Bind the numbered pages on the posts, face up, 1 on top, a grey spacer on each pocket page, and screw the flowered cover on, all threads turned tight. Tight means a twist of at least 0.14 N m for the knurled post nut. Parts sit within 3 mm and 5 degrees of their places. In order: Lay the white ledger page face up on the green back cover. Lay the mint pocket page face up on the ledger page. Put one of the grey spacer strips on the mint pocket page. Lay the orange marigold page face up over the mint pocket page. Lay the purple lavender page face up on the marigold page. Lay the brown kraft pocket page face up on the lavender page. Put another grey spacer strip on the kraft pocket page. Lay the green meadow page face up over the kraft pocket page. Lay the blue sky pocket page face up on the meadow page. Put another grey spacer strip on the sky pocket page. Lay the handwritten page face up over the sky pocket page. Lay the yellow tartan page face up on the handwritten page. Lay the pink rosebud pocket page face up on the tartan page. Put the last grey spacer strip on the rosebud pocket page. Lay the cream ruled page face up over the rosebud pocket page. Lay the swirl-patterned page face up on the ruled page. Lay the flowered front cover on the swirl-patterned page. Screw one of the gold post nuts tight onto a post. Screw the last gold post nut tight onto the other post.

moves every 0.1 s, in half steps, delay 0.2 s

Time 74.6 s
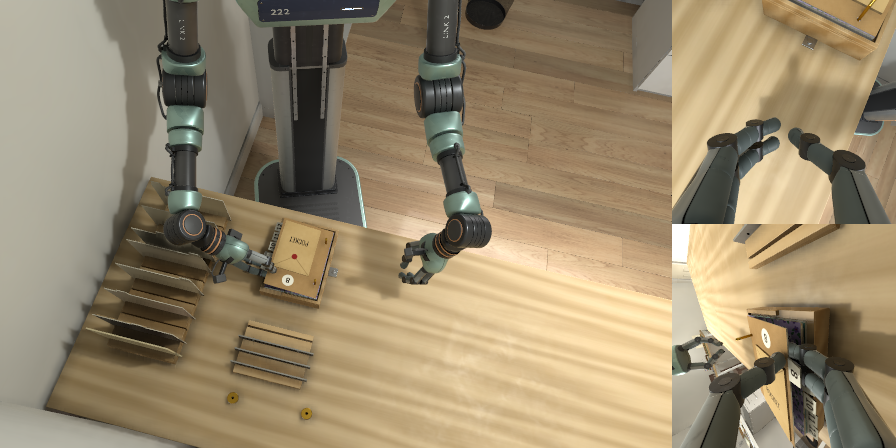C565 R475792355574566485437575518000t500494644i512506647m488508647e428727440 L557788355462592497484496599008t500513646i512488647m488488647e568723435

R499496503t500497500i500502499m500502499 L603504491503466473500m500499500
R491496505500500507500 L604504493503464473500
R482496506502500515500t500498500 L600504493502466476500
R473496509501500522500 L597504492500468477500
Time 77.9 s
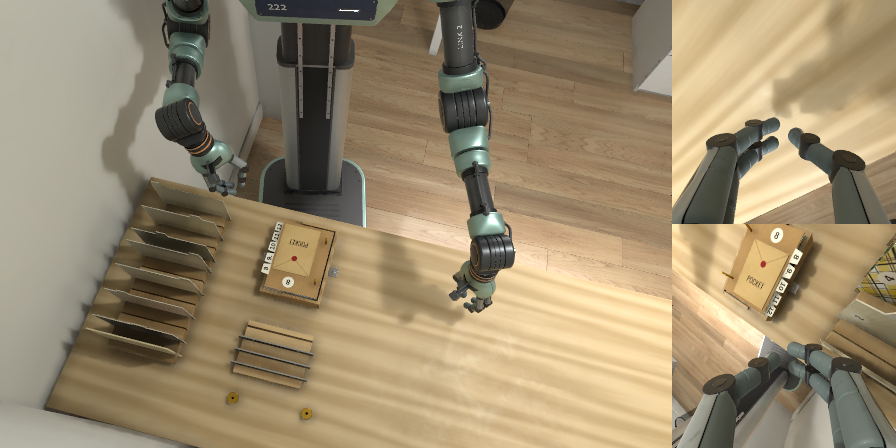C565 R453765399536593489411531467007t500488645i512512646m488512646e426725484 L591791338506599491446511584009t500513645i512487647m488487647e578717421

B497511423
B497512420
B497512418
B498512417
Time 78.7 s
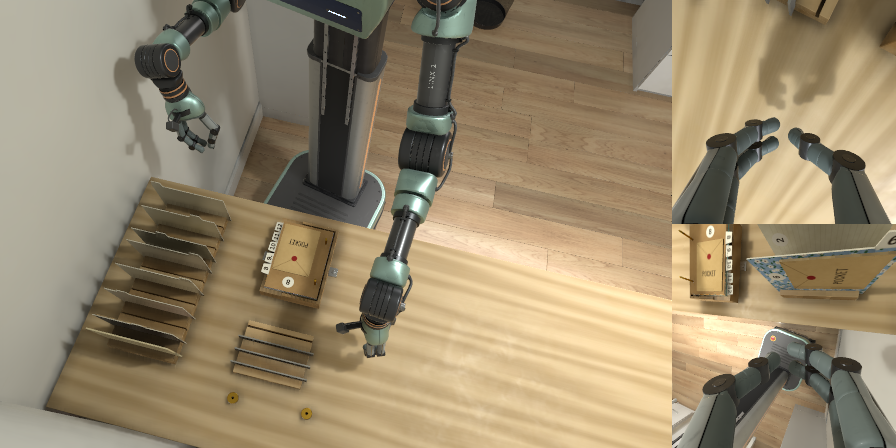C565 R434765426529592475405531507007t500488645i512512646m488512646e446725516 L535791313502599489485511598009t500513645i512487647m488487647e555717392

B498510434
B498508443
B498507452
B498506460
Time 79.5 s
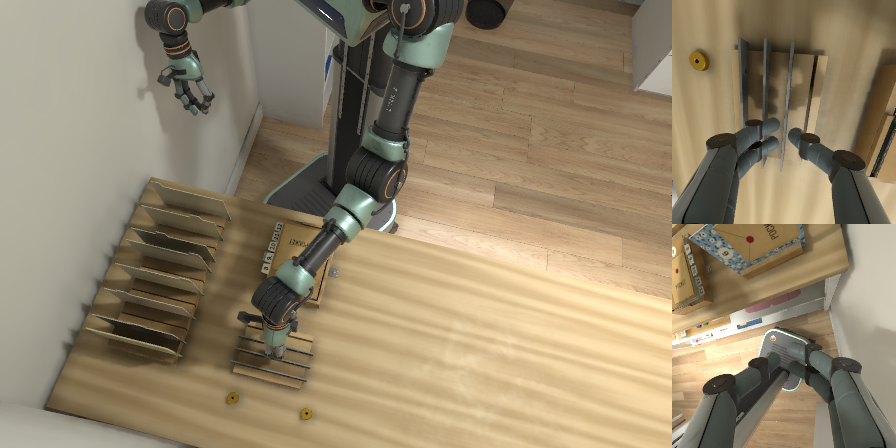C565 R428765454518593467414531540007t500488645i512512646m488512646e469725532 L482791312498599489521511597009t500513645i512487647m488487647e531717380

hold
hold
hold
hold
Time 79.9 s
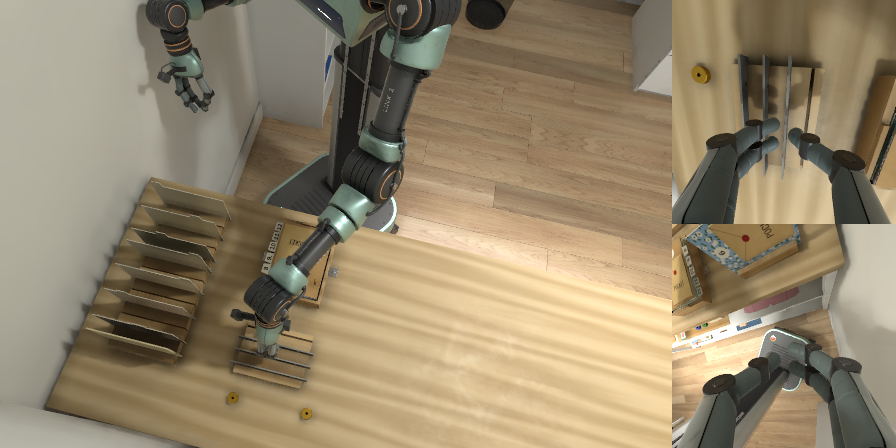C565 R428765455517593466415531541007t500488645i512512646m488512646e470725533 L479791313498599489523511597009t500513645i512487647m488487647e530717380

L501516502
L498532501
L497538499500502500500
L499532498t500496500i500505500m500504500
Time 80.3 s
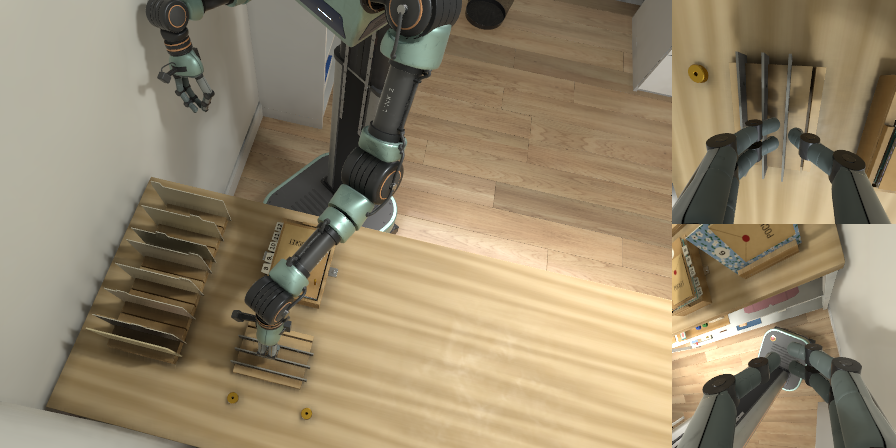C565 R428765455517593466414531541007t500488645i512512646m488512646e470725533 L479794313498599490523511597009t500513645i512487647m488487647e530717379

L500518500t500495500i500506500m500505500
Lt500495500i500506500m500505500
Lt500495500i500505500m500505500
Lt500496498i500504498m500503499
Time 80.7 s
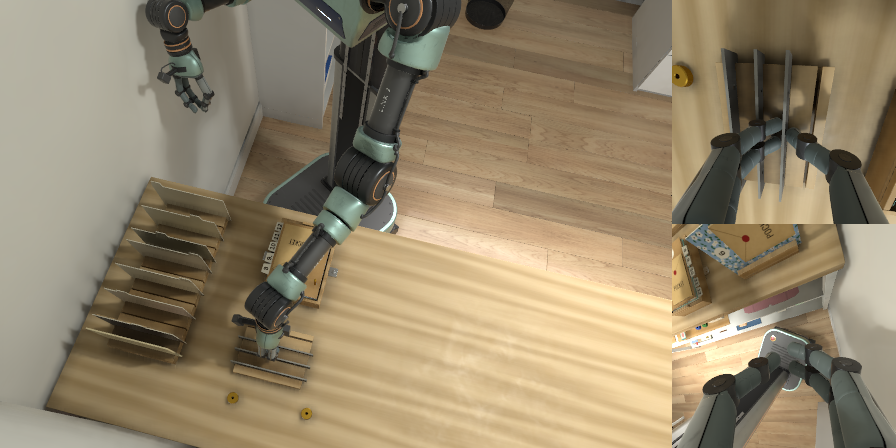C565 R428765455517593466414531541007t500488645i512512646m488512646e470725533 L479799312498599490524511597003t500510646i512491647m488490647e526716378

Lt500487493i500511494m500509495
Lt500479488i500517491m500516492
Lt500477486i500519490m500517491
L501496502
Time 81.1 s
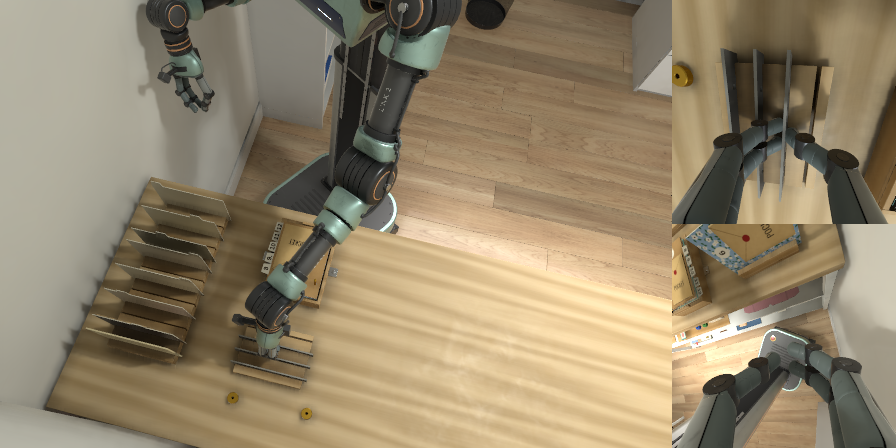C565 R428765455517593466414531541007t500488645i512512646m488512646e470725533 L479799312498599490524511597000t500508645i512493647m488493646e527716378

L501480502t500478487
L504462502501498502500
L511442507506494503500
L518430515514488508500
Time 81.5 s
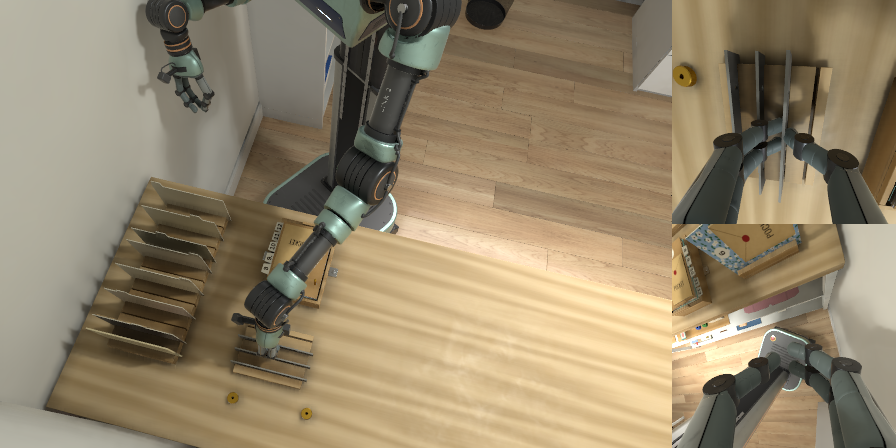C565 R428765455517593466414531541007t500488645i512512646m488512646e470725533 L479797312497599490523511597000t500507645i512493647m488493646e527716379

L529438527524476514500
L541454534532468519500
L545464538535466521500
L545464538536464523500
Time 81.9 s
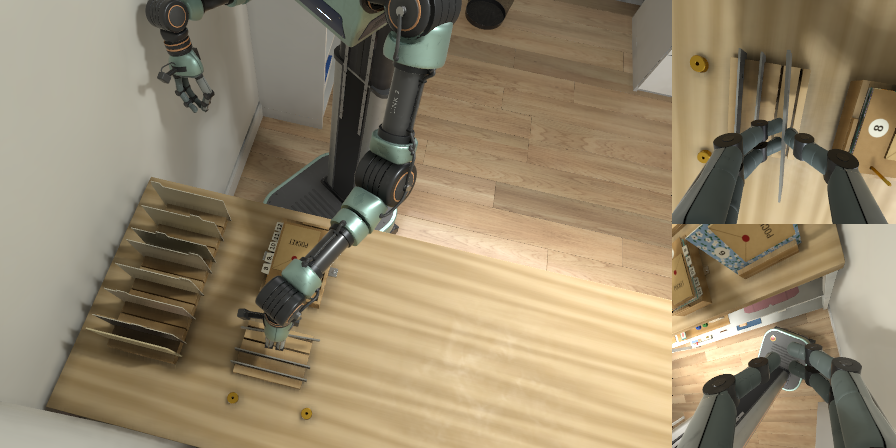C565 R428765455517593466414531541007t500488645i512512646m488512646e470725533 L483784317490600501510500599000t500507645i512493647m488493646e537718378

L545464541538462522500
L545468541538464522500
L543472542539464524500
L541478543536464523500
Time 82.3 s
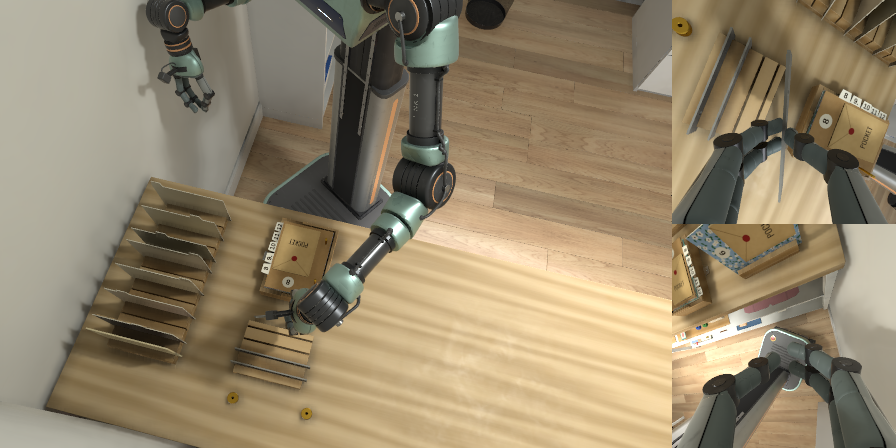C565 R428765455517593466414531541007t500488645i512512646m488512646e470725533 L492777326472593522486474596000t500507645i512493647m488493646e555716376

L538488545536464523500
L534496547538464522500
L530504547539464524500
L526512549537462525500
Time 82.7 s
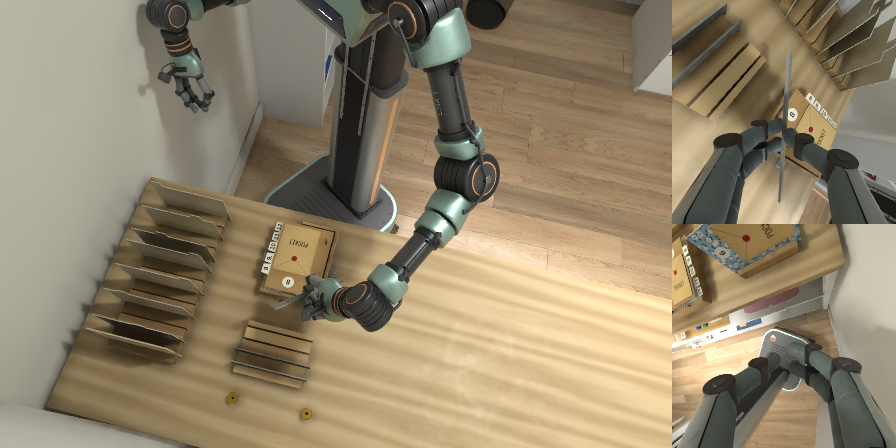C565 R428765455517593466414531541007t500488645i512512646m488512646e470725533 L500773335450580534470447579000t500507645i512493647m488493646e574710376

L522520550536464523500
L522526550535464521500
L520530551536464523500
L520530551536464523500
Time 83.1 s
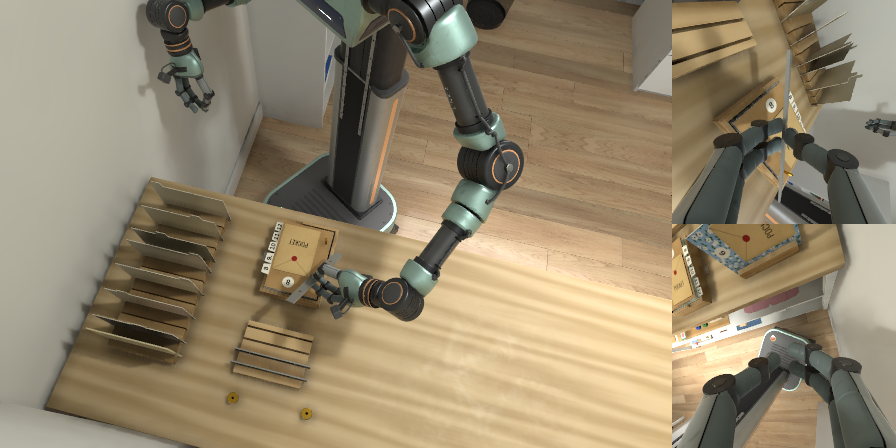C565 R428765455517593466414531541007t500488645i512512646m488512646e470725533 L504776345429559537463423552000t500507645i512493647m488493646e585707382

L519528549534466522500
L518526547532468519500
L515520538525474515500
L511514526518482511500
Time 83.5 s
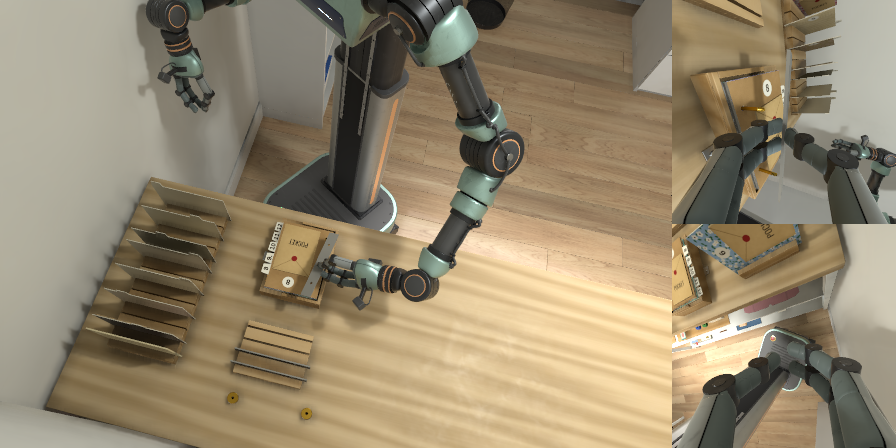C565 R428765455517593466414531541007t500488645i512512646m488512646e470725533 L508783355412538529467408521000t500507645i512493647m488493646e588710391

L504506514509492504500
hold
hold
hold
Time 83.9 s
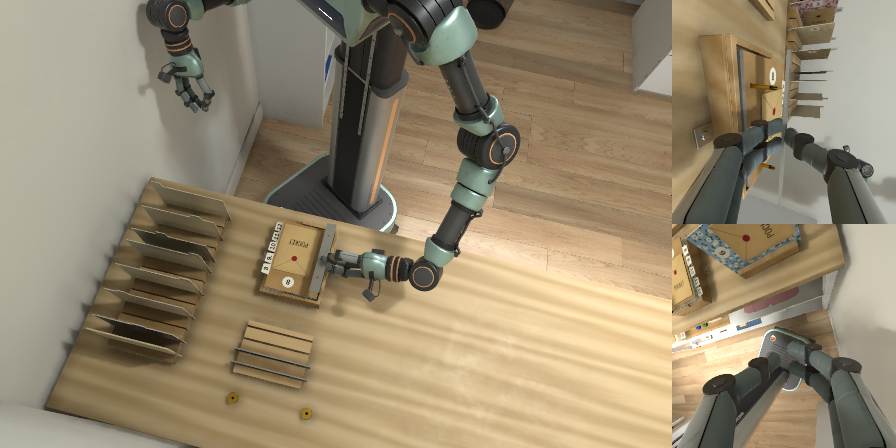C565 R428765455517593466414531541007t500488645i512512646m488512646e470725533 L510785359407529522471404507000t500507645i512493647m488493646e588713398

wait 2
L498498501
hold
L499498503
L499498503
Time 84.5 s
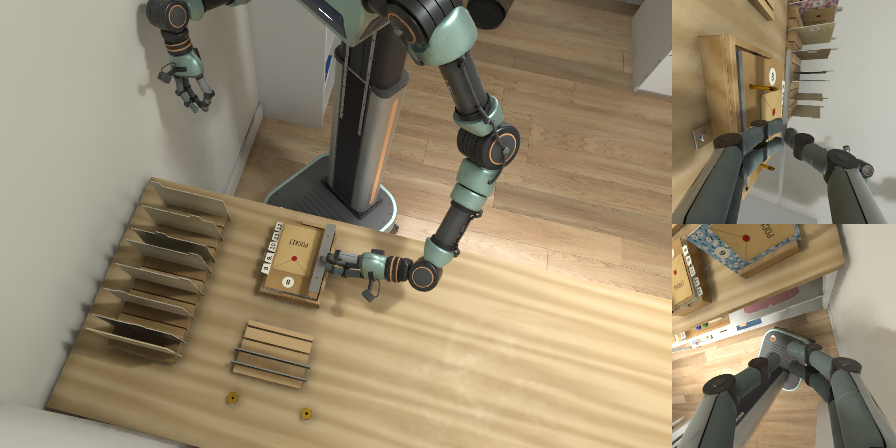C565 R428765455517593466414531541007t500488645i512512646m488512646e470725533 L510785359407530523471404507000t500507645i512493647m488493646e588713398

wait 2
L499502503
L497506502501500502500
L495510503
L497510502
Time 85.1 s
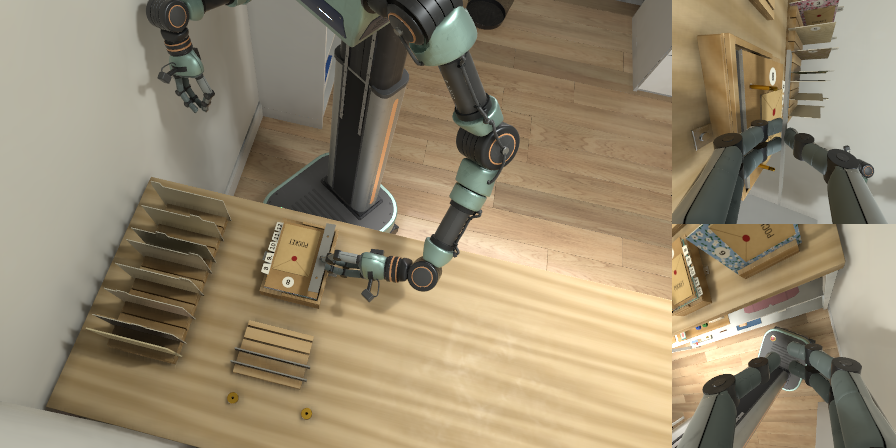C565 R428765455517593466414531541007t500488645i512512646m488512646e470725533 L509785359407530523471404507000t500507645i512493647m488493646e588713398

L499510503
L501510502
L499510503
L501510502
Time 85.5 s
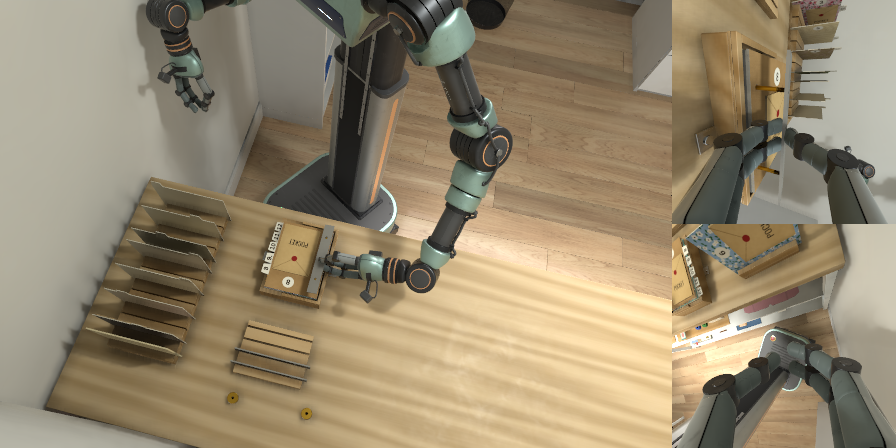C565 R428765455517593466414531541007t500488645i512512646m488512646e470725533 L509788359407529523472404506000t500507645i512493647m488493646e585715398

L500508500
hold
L499500503
hold
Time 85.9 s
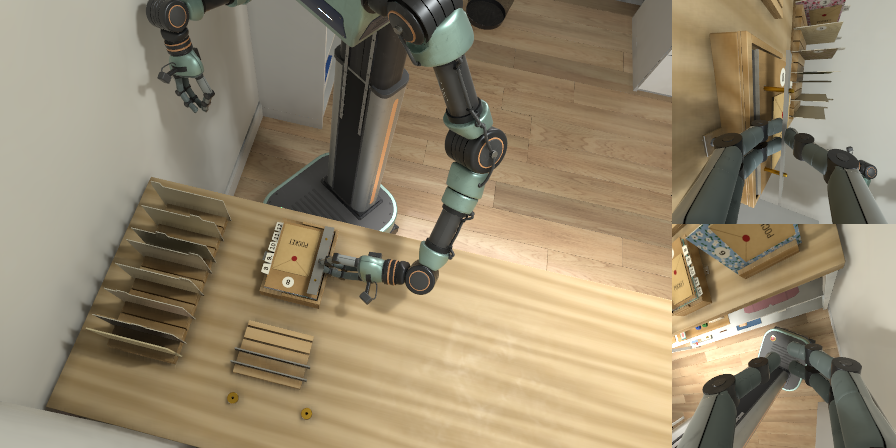C565 R428765455517593466414531541007t500488645i512512646m488512646e470725533 L509790359407529523472404506000t500507645i512493647m488493646e583716397

hold
Lt500481490i500516492m500515493
Lt500492496i500507497m500506497
Lt500501500i500499500m500499500
Lt500502500i500498500m500498500
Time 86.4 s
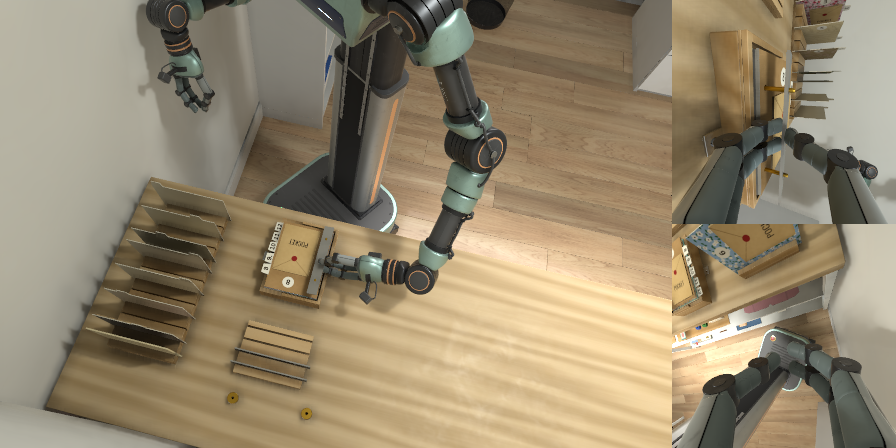C565 R428765455517593466414531541007t500488645i512512646m488512646e470725533 L509790359407529523472404506000t500507645i512493647m488493646e583716397

Lt500502500i500497500m500498500
hold
Lm500499500
hold
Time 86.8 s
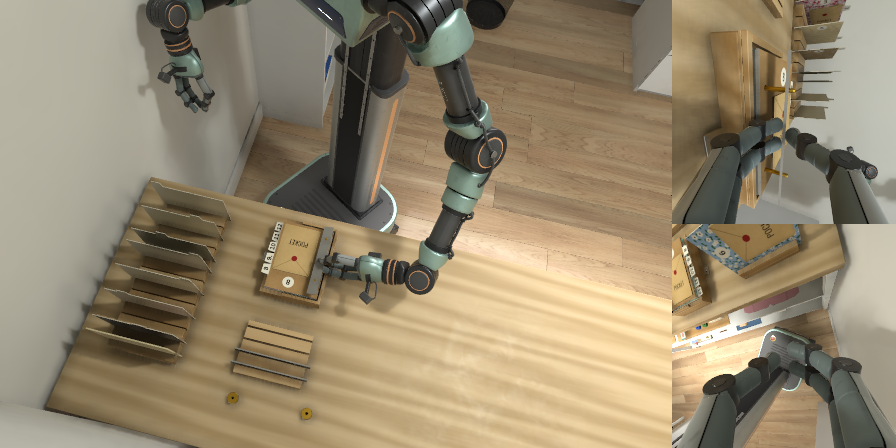C565 R428765455517593466414531541007t500488645i512512646m488512646e470725533 L509790359407529523472404506003t500510645i512490647m488490646e583716397

hold
Li500499500
Lt500501500
L511496498m500499500
L525494495t500502500
L540482493
L547466489
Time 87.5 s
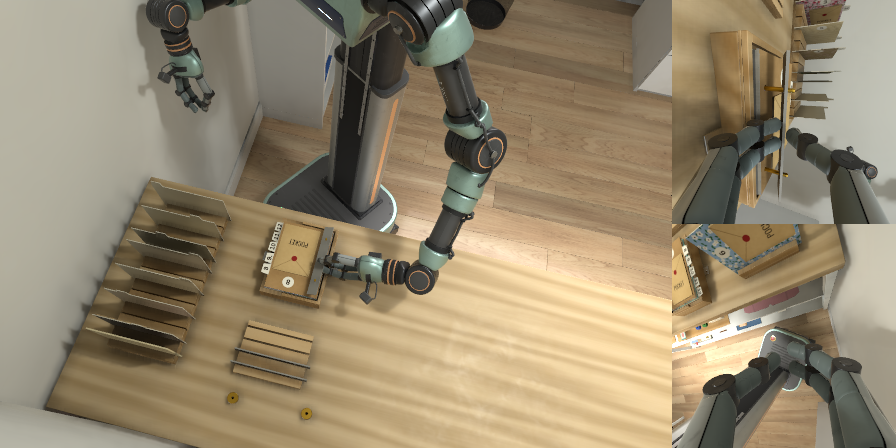C565 R428765455517593466414531541007t500488645i512512646m488512646e470725533 L509790359407529523472404506005t500511645i512489647m488489646e583716397

L543462491
L531468494
L517480497
hold
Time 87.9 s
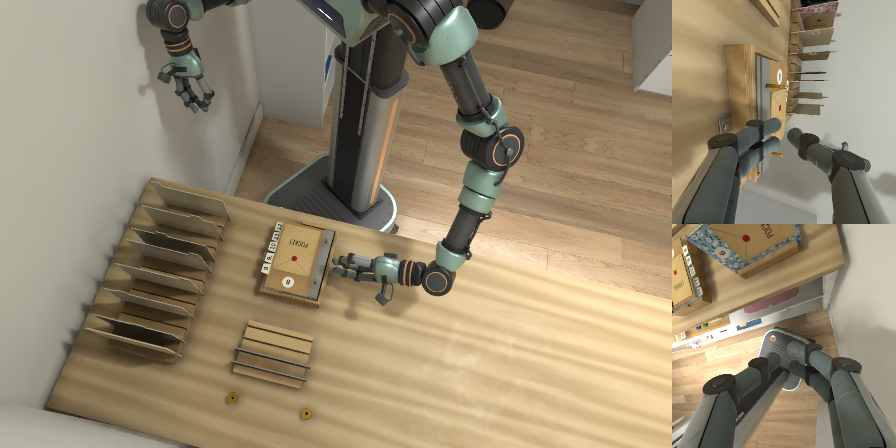C565 R428765455517593466414531541007t500488645i512512646m488512646e470725533 L518785357407529523472404506007t500512645i512489647m488489646e591710396

hold
L499498503
hold
B500500505
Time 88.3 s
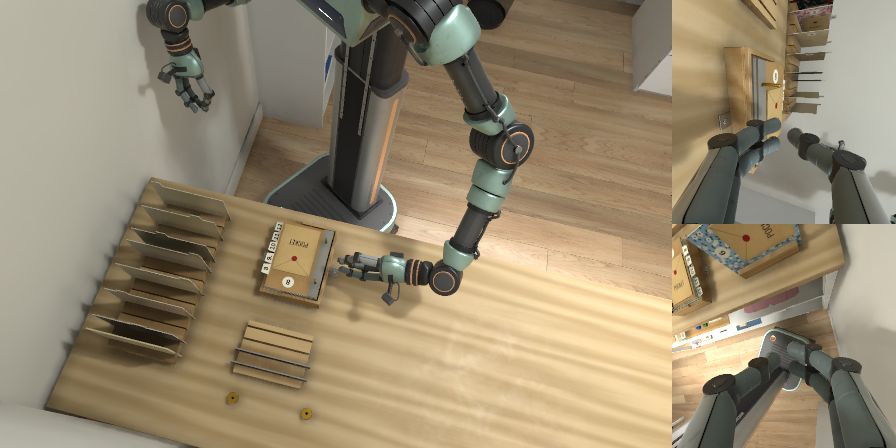C565 R428765455517593466414531541007t500488645i512512646m488512646e470725533 L520782356407529523472404506007t500512645i512489647m488489646e593708395

B500501515
B499502528
B498502540
B498503552
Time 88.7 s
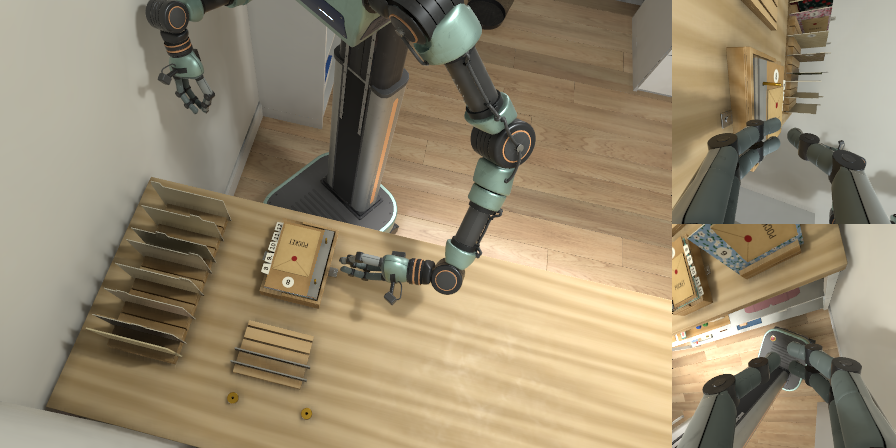C565 R429765453518593467414531540007t500488645i512512646m488512646e469725532 L522782357407529521472404506007t500512645i512489647m488489646e595708396

B498503562
B498504569
B498504573
B498504577
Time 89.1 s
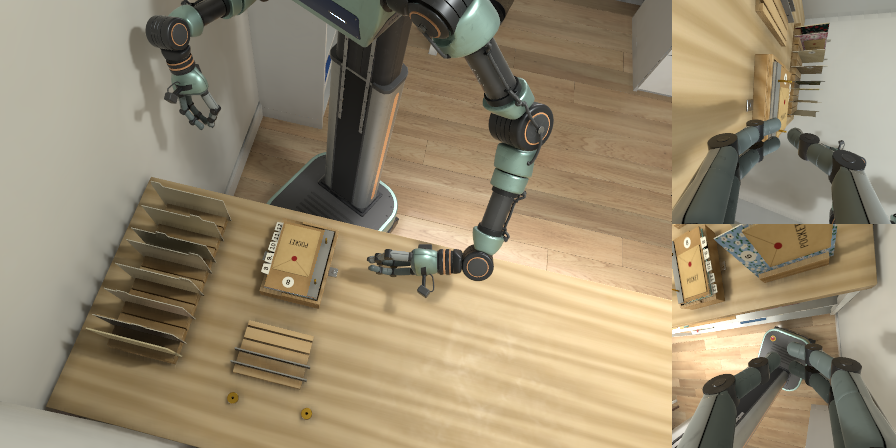C565 R434765440523593470409531527007t500488645i512512646m488512646e463725524 L541782358405529507471404502007t500512645i512489647m488489646e607708408

B497504580
B497504578
B498504574
B498504570
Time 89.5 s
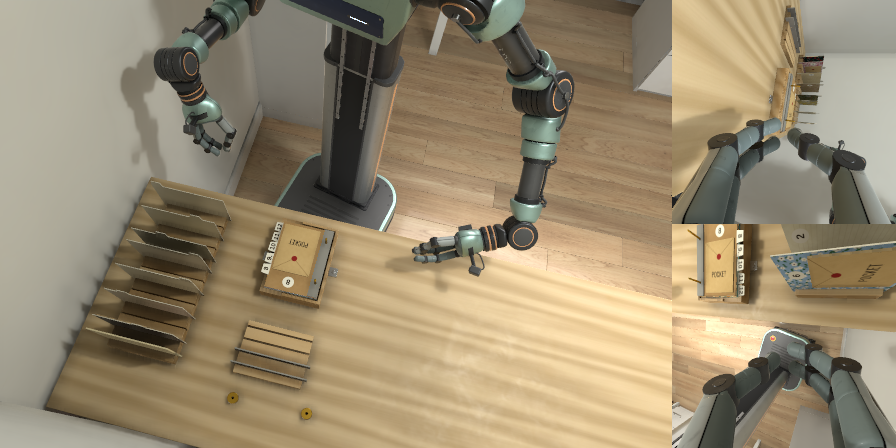C565 R446765422529593476405531506007t500488645i512512646m488512646e455725510 L568782366405529486472404495007t500512645i512489647m488489646e621708429

B498503562
B498503553
B499502542
B499501528
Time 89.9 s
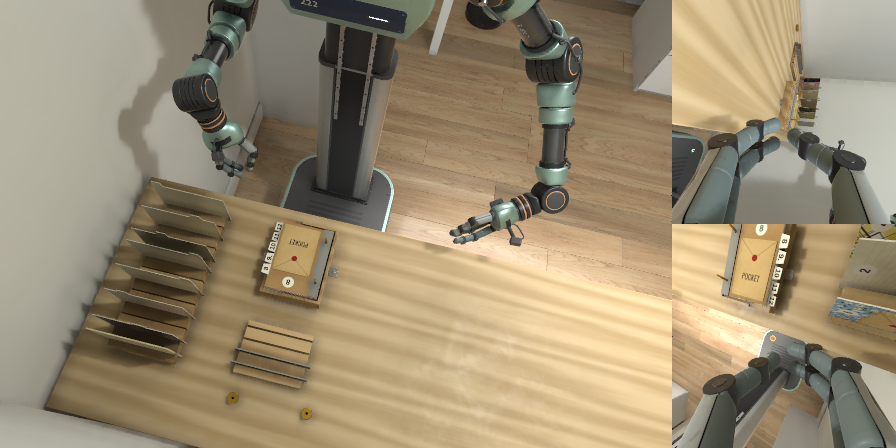C565 R460765408533593482406531486007t500488645i512512646m488512646e451725496 L592782378410529467473404490007t500512645i512489647m488489646e630708451

B499501516
L497498499502500499500
hold
L498498501
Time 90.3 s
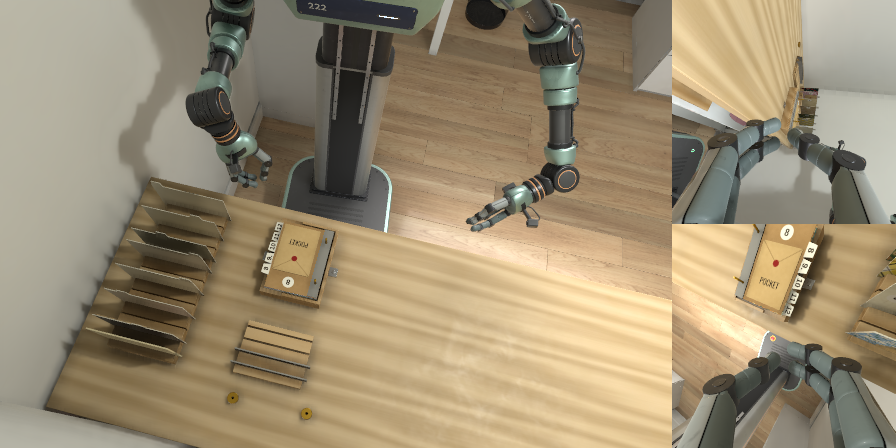C565 R467765403535593485408531478007t500488645i512512646m488512646e450725490 L601782385414529459474404487007t500512645i512489647m488489646e633708462

hold
hold
hold
R487494489499492503500 L489498497494506497500
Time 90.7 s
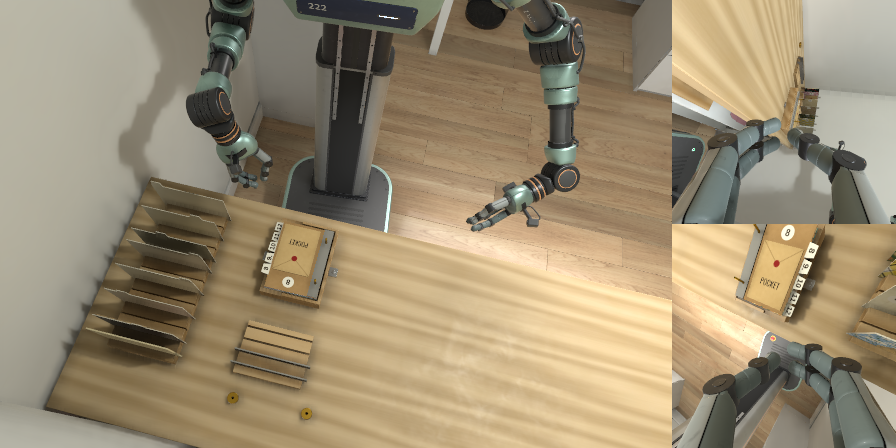C565 R468765403535593485408531478007t500488645i512512646m488512646e450725490 L601782386414529459474404486007t500512645i512489647m488489646e633708462

R471488473500480507500 L474500492487514494500
R447482452500466512500 L456500484481522490500
R431478436499456514500 L443502478474530487500
R423476427497450515500 L435502475468534484500
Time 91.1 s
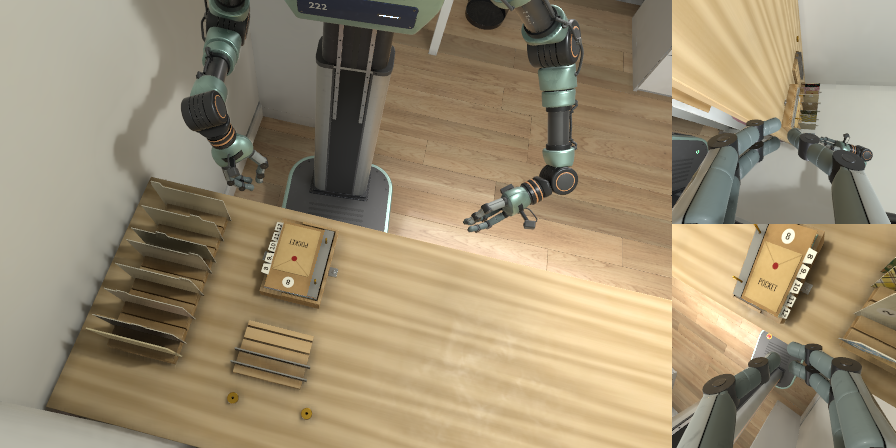C565 R464764399533594488409528469007t500488645i512512646m488512646e448726486 L598782385412529463471405494007t500512645i512489647m488489646e632709461

R420478426498446517500 L430502476465538483500
R420484426499446519500 L429500477465538483500
R421492428499446519500 L431500477465538483500
R421502428498446520500 L431500477465538483500
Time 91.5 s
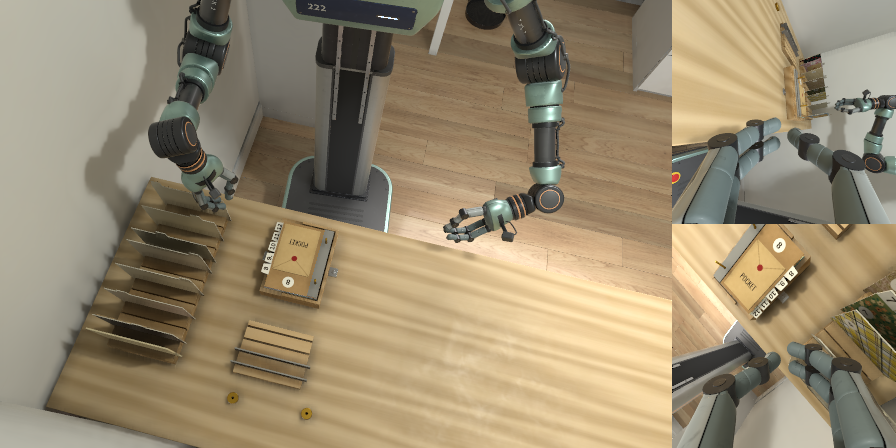C565 R447760384524597498424518437007t500488645i512512646m488512646e438726464 L584783379408533478462411524007t500512645i512489647m488489646e626714454

R421512428497444518500 L430502476465538483500
R423518431497446518500 L428500475464538482500
R431518436497452518500 L429500477465538483500
R446514450497462515500 L430500478465538483500
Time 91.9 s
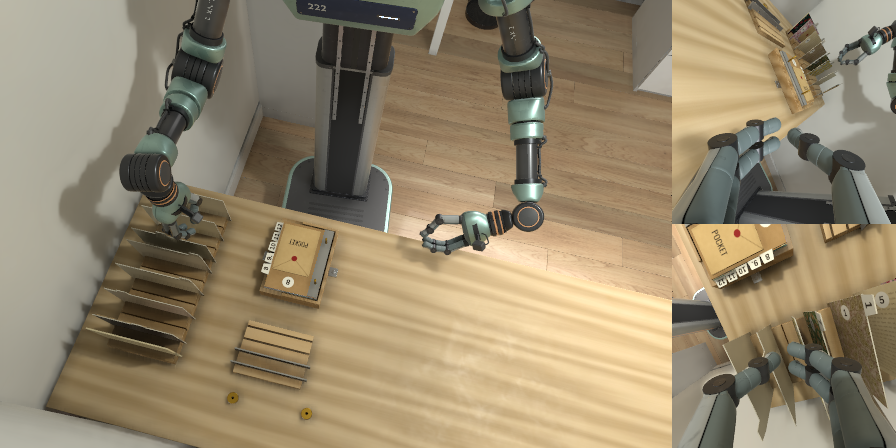C565 R431761368511599504453509412007t500488645i512512646m488512646e436722444 L569784374409541494464426556007t500512645i512489647m488489646e618720447

R463508468499474510500 L431500477465536483500
R479504484499486505500 L430498478465538483500
R494500497 L430498478465538483500
L430500478465538483500
